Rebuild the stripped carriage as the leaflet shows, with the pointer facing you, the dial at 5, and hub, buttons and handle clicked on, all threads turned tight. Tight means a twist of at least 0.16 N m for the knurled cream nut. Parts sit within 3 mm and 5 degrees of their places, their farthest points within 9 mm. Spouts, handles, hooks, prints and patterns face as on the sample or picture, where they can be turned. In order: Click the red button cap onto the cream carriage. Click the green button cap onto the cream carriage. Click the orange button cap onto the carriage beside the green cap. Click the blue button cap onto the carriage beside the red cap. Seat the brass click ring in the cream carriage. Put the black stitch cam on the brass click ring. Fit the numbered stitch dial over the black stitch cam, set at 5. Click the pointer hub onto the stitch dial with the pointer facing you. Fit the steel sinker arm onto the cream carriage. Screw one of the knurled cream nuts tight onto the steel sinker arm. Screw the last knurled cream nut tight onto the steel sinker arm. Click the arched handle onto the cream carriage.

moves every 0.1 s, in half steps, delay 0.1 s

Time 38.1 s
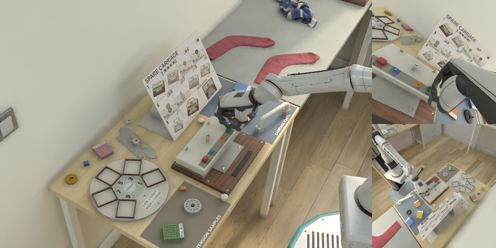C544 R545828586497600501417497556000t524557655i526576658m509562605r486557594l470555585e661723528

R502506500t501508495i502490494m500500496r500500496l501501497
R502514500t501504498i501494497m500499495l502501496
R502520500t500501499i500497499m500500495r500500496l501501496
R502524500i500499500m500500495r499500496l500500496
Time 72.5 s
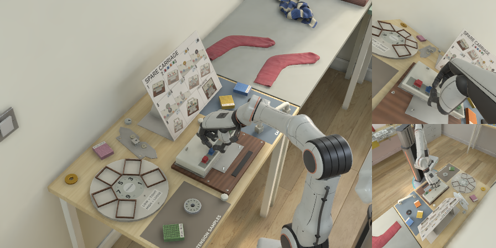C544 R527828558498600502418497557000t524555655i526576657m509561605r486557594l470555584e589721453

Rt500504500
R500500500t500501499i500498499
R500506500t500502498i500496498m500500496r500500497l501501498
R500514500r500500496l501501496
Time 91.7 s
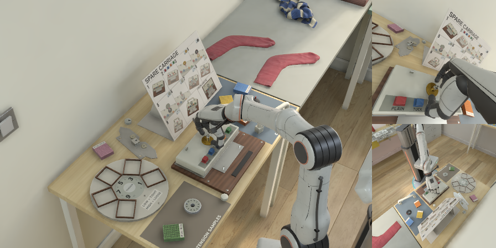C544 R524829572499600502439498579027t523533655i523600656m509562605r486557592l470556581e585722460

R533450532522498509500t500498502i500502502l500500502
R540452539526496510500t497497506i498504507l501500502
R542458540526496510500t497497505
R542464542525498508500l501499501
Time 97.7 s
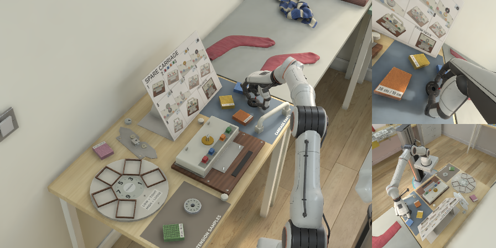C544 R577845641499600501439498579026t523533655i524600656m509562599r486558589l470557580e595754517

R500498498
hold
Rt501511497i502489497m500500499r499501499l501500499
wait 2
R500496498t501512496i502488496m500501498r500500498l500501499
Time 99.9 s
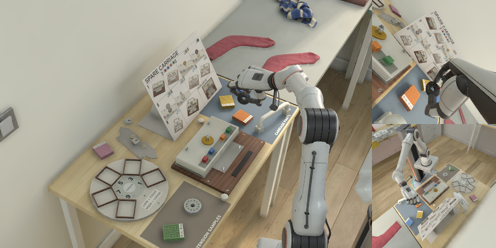C544 R560820618493591541409477535027t523533655i524599658m509563591r485560582l469559574e592730488

R462488447505466491500t502523492i503478490r500501499l500500499
R460494445501464490500
R459496443501464490500t502524491i503477489m500500499r500501498
R460498445501466490500
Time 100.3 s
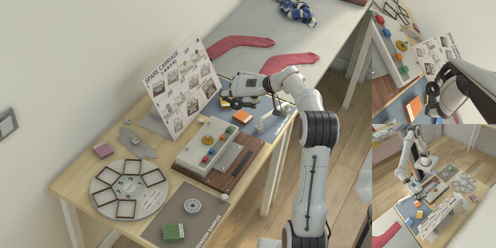C544 R552818608489590542403482514027t523533656i524599657m509564591r486561581l468559573e591729485

R458500443501466490500
R458500443501466490500
R459500443498466488500
R458502445490466487500
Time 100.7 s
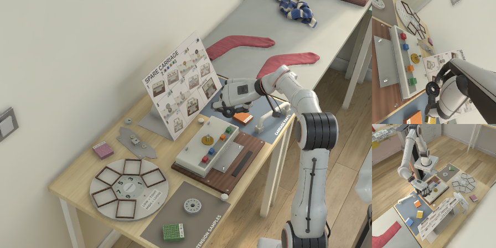C544 R543818596486590541401490488027t523533656i523599657m509564590r486561580l468559573e589727481

R458502449484468486500
R461502453478472487500
R461502453476474485500
R461504455474476486500
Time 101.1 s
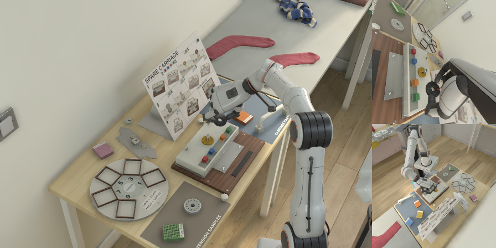C544 R533819584488596526406498465027t523533656i523599657m509564590r486561580l468559573e585729485

R461506457472478486500
R464508461472482486500
R466508462474486488500
R473506469480490489500
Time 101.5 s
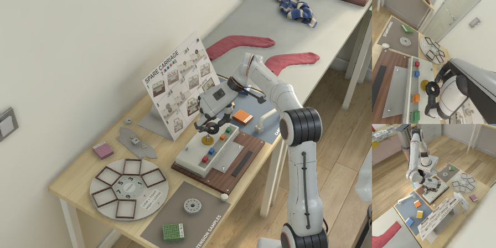C544 R525820574495600506412499452027t523533656i523599657m509564590r486561580l468559573e579734493

R483502480487494492500
R490500489492496497500
R497500494
hold
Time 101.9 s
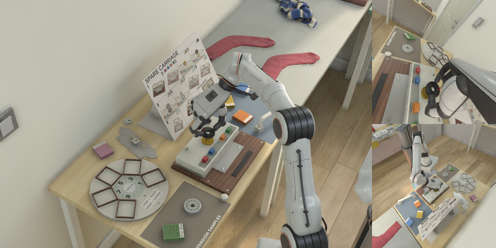C544 R523821571499600500414499449027t523533656i523599657m509564590r486561580l468559573e577736496

hold
hold
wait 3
R502502500500504500500
R502506500500508500500
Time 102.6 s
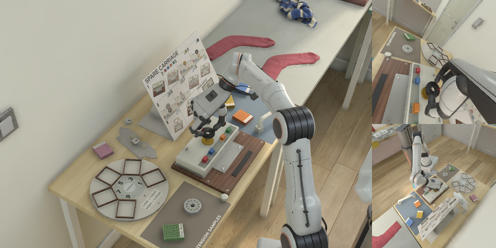C544 R523821571498600499414498450027t523533656i523599657m509564590r486561580l468559573e577736496

R502510500
R502510500
R502510498
R500506498
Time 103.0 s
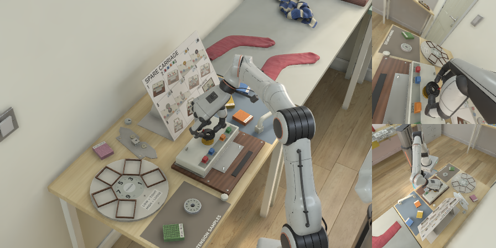C544 R523824571499600499412498452027t523533656i523599657m509564590r486561580l468559573e577736496

R500502498
hold
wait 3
R500500498
hold
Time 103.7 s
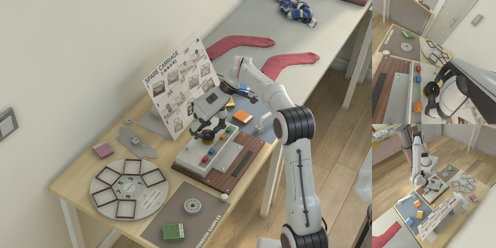C544 R523825571498600499412498452027t523533656i523599657m509564590r486561580l468559573e577736496

R502500498
hold
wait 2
R500500498
hold
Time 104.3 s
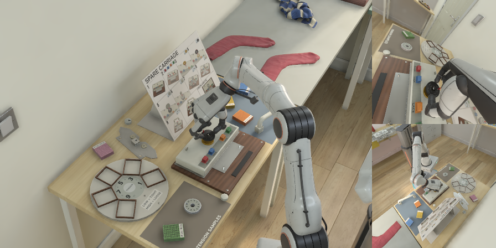C544 R523825571498600499412498452027t523533656i523599657m509564590r486561580l468559573e577736496

hold
R500500498
hold
hold
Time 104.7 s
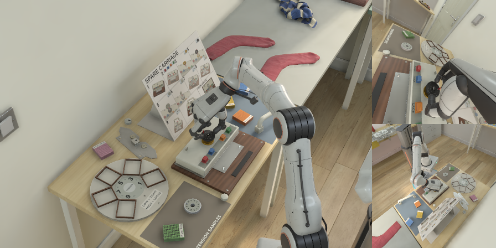C544 R523825571499600499412498452027t523533656i523599657m509564590r486561580l468559573e577736496

R502502498
R502508498
R500512498
R500516498
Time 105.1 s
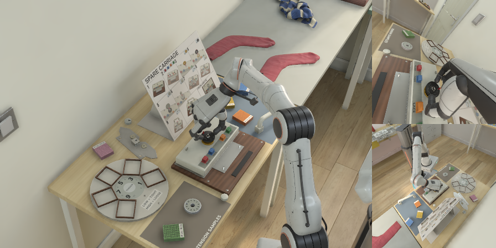C544 R523827571498600499412498452027t523533656i523599657m509564590r486561580l468559573e577736496

R502514498
R502510498
R500504500
hold
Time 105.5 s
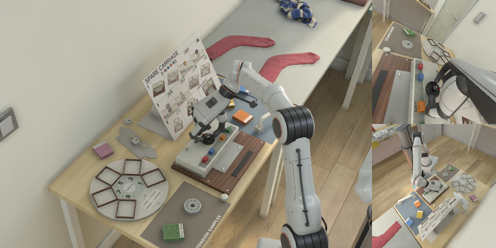C544 R523830571499600499412498452027t523533656i523599657m509564590r486561580l468559573e577736497

hold
R502498498t501518494i503482492m500500499l500500499
Rt500506498i501493498l500500499
Rt500499501i500501500m500500501l500500501
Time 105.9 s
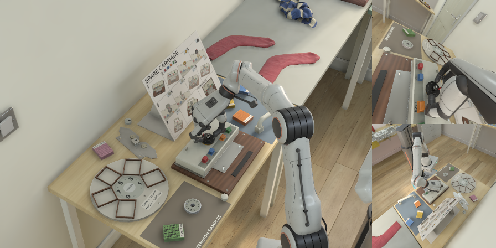C544 R523830571498600499412498452027t523533656i523599657m509564589r486561580l468559573e577737497

R500498498t499499502m500500501l500500501
Rt499498505i500503500
Rt500498505
Rt502498504l501500500
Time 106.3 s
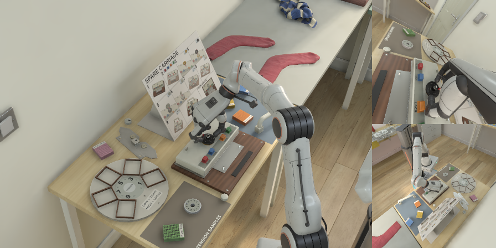C544 R523829571499600499412498452031t522531660i523602657m509564590r486561580l468559573e577736497

Rt499499502
Rt499500500
R502496498t499500498i499502503m500499507r500497504l501498505
R501482496t500500496m500499508r500498504l501499505
R499466492502500500500m500500508r500496506l501500505
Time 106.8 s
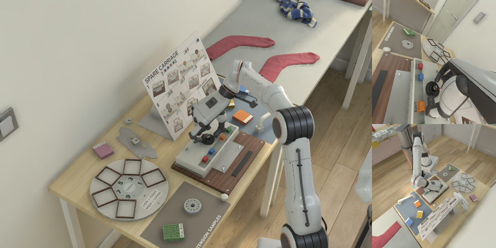C544 R523828571498600499412498452032t522530660i522604660m509563596r486559583l469557577e577736496

R497456476507498503500m500499507r500498508l500501504
R493458454513494506500t499497505i499502505m500499506l500500502
R491470426518490512500t499495511i499505511m500499505r500501505l500500502
R486484405520488515500r500500503l501500502
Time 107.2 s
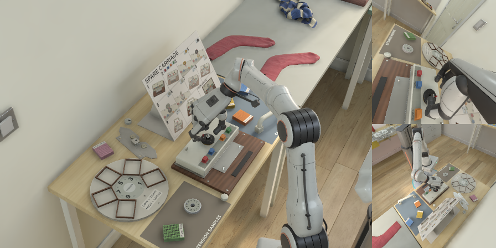C544 R522820562493599508414499449036t521527664i521607666m509562604r486557591l468558580e580729483

R485494397518486512500t499498505r500500503l501500502
R485496395511484508500t498500502l501499501
R483498397503482506500t500501500l500499501
R481502400498482502500t501500500l500499501
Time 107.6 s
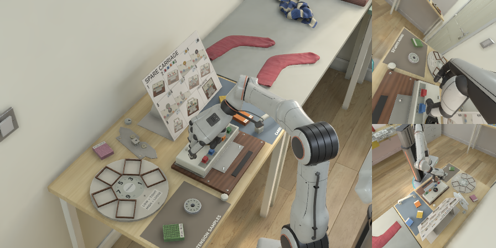C544 R518819541485597518421499439039t520525670i521609671m509561605r486557594l469557582e585722463

R480506400493482497500t501498500
R480510400489482494500l501499501
R479518410484484488500
R480526420482488484500l501499501
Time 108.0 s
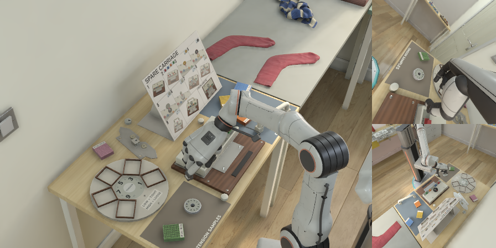C544 R513822519488599511429499430040t521524670i521609671m509561605r486557594l470556584e587721455

R482528434482490484500
R487524449486492486500
R489518465488496490500
R495512477491498493500
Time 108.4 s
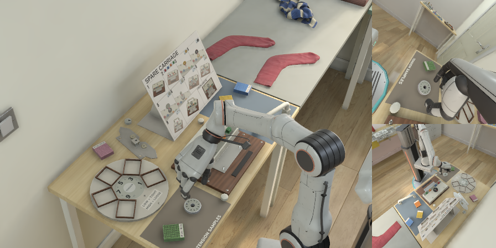C544 R511827507498600501433499426040t521524670i521609671m509561605r486557594l470556584e584722457

R498504488
hold
hold
hold
R500500500
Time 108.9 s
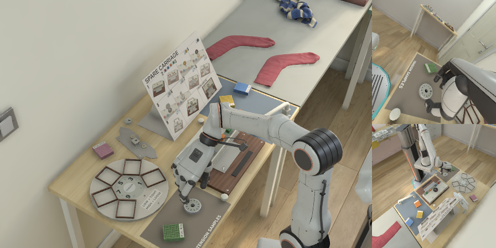C544 R510828505499600498433498426040t521524670i521609671m509561605r486557594l470556584e583722458

hold
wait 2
R497508492
R492518485
R494532487
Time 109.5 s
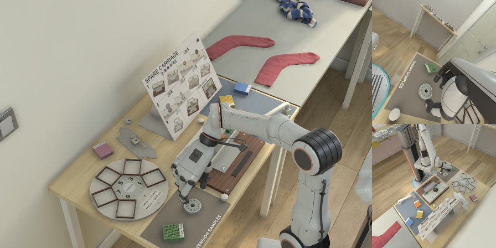C544 R510829505499600498433498426040t521524670i521609671m509561605r486557594l470556584e583722458

R499542494
R500542500500502502500
R500536500
R502526500
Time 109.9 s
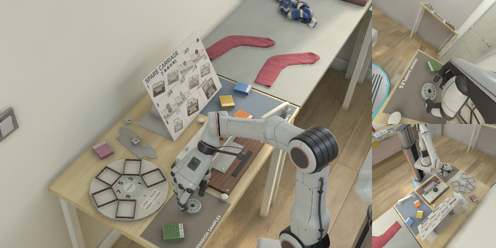C544 R509838503499600498433498426040t521524670i521609671m509561605r486557594l470556584e581723461

R502516500
R500508500
hold
hold
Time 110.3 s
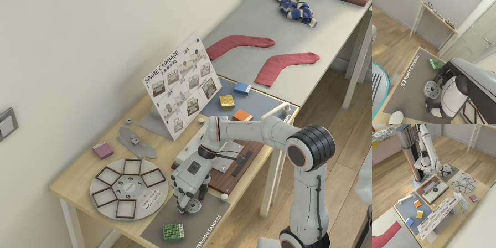C544 R509841503499600498432498426040t522524670i521609671m509561605r486557594l470556584e580723462

R502504498
R502508498t500502497i500497495
R500512500t501505491i501495491
R500516498t501505491i501496491
Rt501504491i501496491
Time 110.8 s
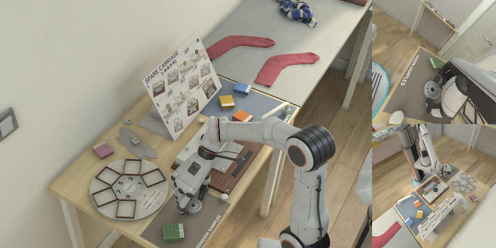C544 R509842504499600499432499426036t522526666i522605666m509561605r486557594l470556584e580723462

Rt500501503i500498502r500500499
Rt499504504i500494503m500500496r500501496l500500497
Rt500509503i501490502m500499495r500500496l501500496
Rt500510500i502489498m500500495r500500496l501501496
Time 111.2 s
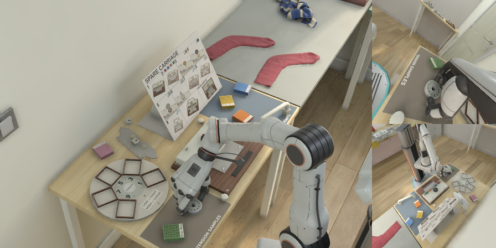C544 R509843503499600499432498426033t522529663i522604664m509562603r486557591l470556583e580723463

Rt500511497i502489496m500500495r500500496l501501496
R500502502m500500496r500500496
R502488502500498502500i501490496m500500496r500501496l500501497
R503468506503500504500m500500496r500501496l500501497
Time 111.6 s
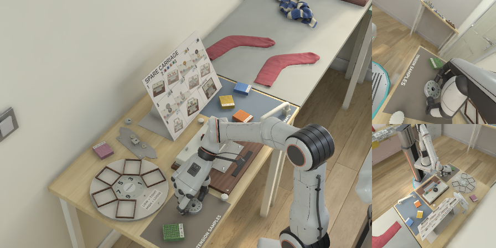C544 R509843503499600499432498426032t522529663i522603664m509561597r486557587l470557578e580723463

R507452517505502509500m500500496r500501496l500501497
R510446529510504515500m500500496r499501496l500501497
R516436540515506520500
R519430548519508521500m500502498r499502498l500501498
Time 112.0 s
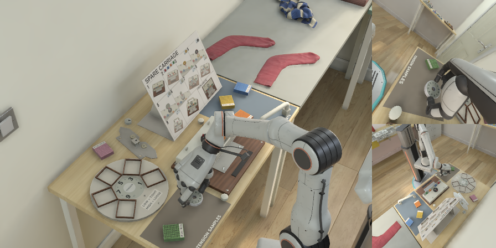C544 R510832508490599505431497427032t521529663i522604663m509561592r486558582l469558574e586721455

R519434560522510523500
R520446570523510521500m500502498r500502498
R522460584520512515500
R521474592513512508500
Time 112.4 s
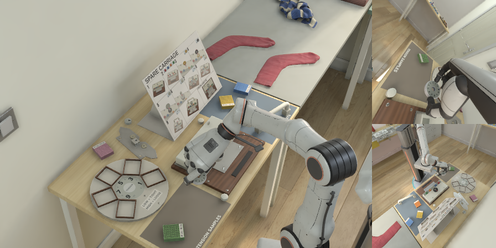C544 R514819523474594522427496432033t521529663i522604663m509564589r486560580l469559572e590721448

R520488596508512501500
R519496600503514495500
R517502603495514491500
R516504599488510486500
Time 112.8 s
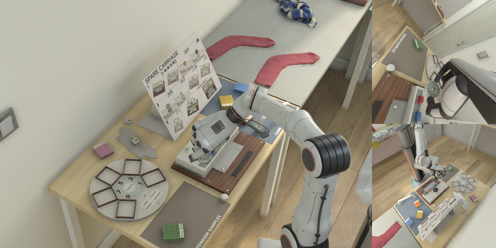C544 R518816545476593527421498439033t521529663i522604663m509564589r486561579l469559572e586722461

R513506591481508482500
R512508581475508481500
R508508568475506481500
R507508560475504483500
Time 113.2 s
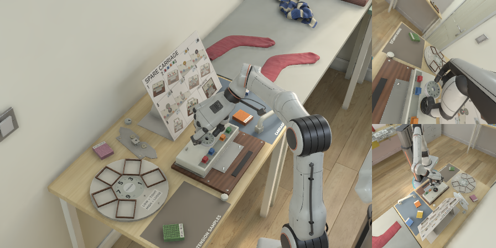C544 R522818561488598515417498444033t521529663i522604663m509564589r486561579l469559572e581727479

R504508544482504486500
R504506530488502490500
R502500512495500495500
hold
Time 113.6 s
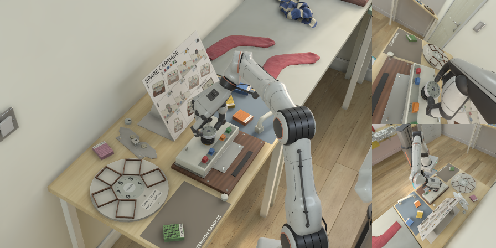C544 R524819572498600499416498446033t521529663i522604663m509564589r486561579l469559572e577737497

hold
hold
hold
hold
hold
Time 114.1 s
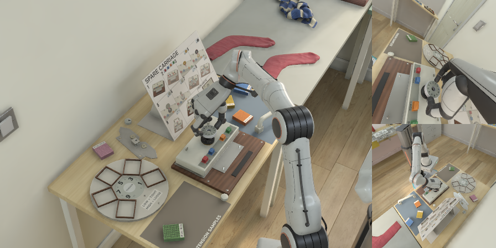C544 R524819572499600499416499446033t521529663i522604663m509564589r486561579l469559572e577737497

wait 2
R500500498
R497502496498502500500
R497504494496502501500
R499506496494500501500
R500508498
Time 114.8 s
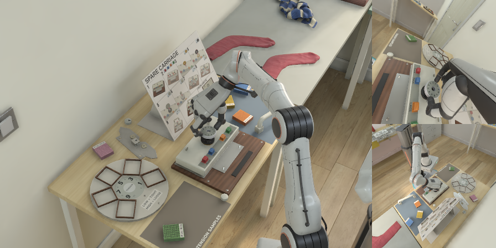C544 R523820571498600497415497447033t521529663i522604663m509564589r486561579l469559572e577737498

R500510500498500500500
R500508498
R502508498
R502508498
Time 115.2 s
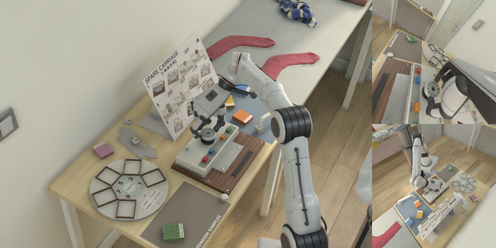C544 R523822571498600495416496447033t521529663i522604663m509564589r486561579l469559572e576738499

R502508498
R500508498
R500508498
R500508498
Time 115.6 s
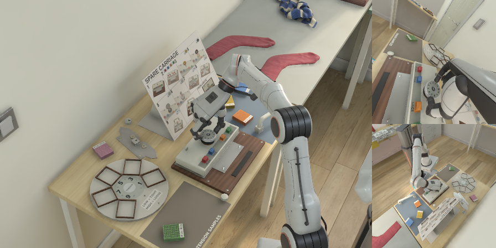C544 R523825571498600495416496447033t521529663i522604663m509564589r486561579l469559572e576738499

R500508498
R502508498
R502504498
hold
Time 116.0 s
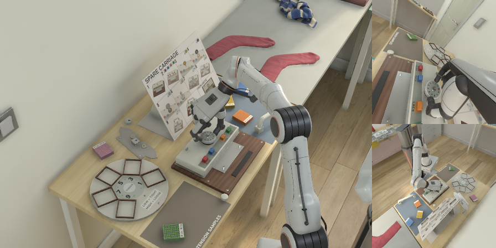C544 R523827571498600496416496447033t521529663i522604663m509564589r486561579l469559572e576739500

hold
Rt501505499i501494499
R502498498t500501500i500499500
Rt500499502i500501502
Rt499499504i499501504
R500500498t500499504i500502505
Rt500498505i500502505
Rt500498506i500502505
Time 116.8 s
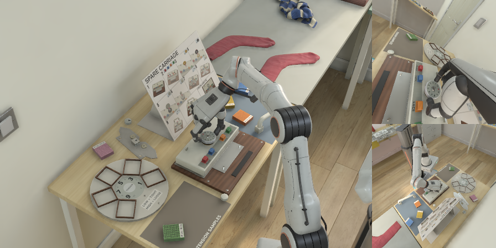C544 R523827571498600496416496447037t521527667i521607668m509564589r486561579l469559572e576739500

R500494498t500498504m500499503r500499502l500499502
R500480498t500498502m500499508r500496504
R497464496500502502500t500499500i500501500m500497510r500498508l501497507
R487448492503508504500m500499510r500499506l501499505
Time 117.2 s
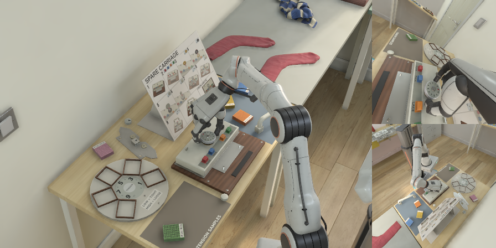C544 R523824571498600496415496447040t521524672i521609672m509563595r486558583l469558574e576738499

R474438486507516505500t500501497i500498495m500500509r500500510l501498509
R459434482512522510500t501506489i502492485
R449440481512526514500t503511484i503489486
R439454486512530516500t502510487i502490491
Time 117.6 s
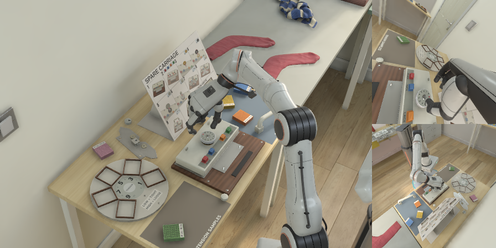C544 R517813569494600501410495456035t522527668i522604665m509562605r486557593l469555583e578733491

R432468494512532516500t502508494i501498498
R431480500510532517500i500497499
R432486504509532517500t499499503i501494498m500500499r500500499l501500499
R430488506506534515500t499494500i500498500m499500500r500499500l501500500
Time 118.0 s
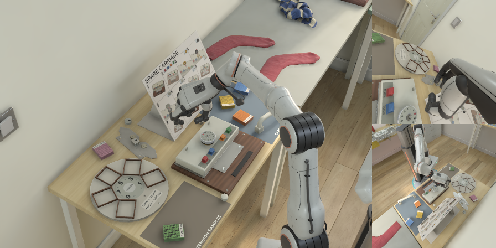C544 R501805569484598512403486479019t524538655i524596656m509562605r486557594l469555584e579727478

R430490508502536512500t500500499
R431494510499536508500t501503498m500500501
R433496510499536506500
R433496510499536506500r500501500
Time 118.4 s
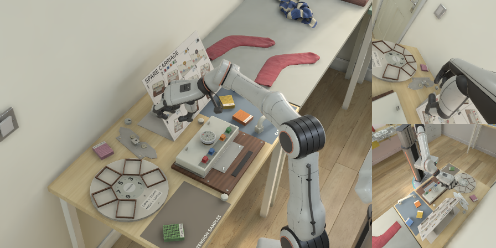C544 R486804572482597516402480506019t524538655i524595657m509562605r486556594l470555584e576726475

R437498509499536504500
R435500511501538504500
R435500511501536504500
R439498509500534502500
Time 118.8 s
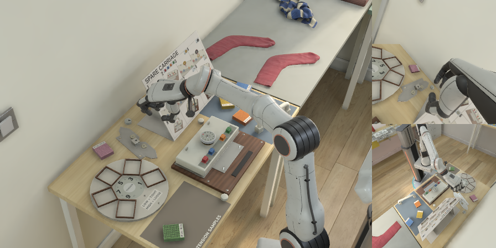C544 R472804575484597519408479533018t524539655i524595657m509562605r486557594l470555584e571727474

R447498510502530500500
R449500509502528500500
R447502510502528500500
R447504512502530500500
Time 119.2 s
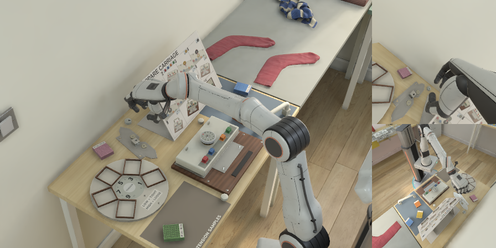C544 R460804577489597520418480553018t524539655i524595657m509562605r486557594l470555584e565729476

R445506514502530498500
R442508516501532496500
R440512521503534495500
R437518525503536493500
